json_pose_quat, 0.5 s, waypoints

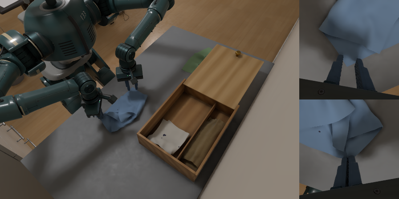R 359 -162 34, -1 0 -100, 65 -76 0, 2. L 366 38 30, -1 1 -100, -71 -70 0, 25. Base. Camera 833 -355 739, -40 43 -80, 79 62 -6
{"right": {"position": [0.359, -0.162, 0.034], "rotation": [0.001, 0.939, 0.345, -0.004], "gripper": 0.002}, "left": {"position": [0.366, 0.038, 0.030], "rotation": [0.002, -0.922, 0.387, 0.004], "gripper": 0.025}, "base": [0.000, 0.000, 0.000]}

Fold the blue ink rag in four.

{"right": {"rotation": [0.001, 0.938, 0.346, -0.004], "gripper": 0.001}, "left": {"position": [0.366, 0.036, 0.019], "rotation": [0.001, -0.922, 0.388, 0.003]}}
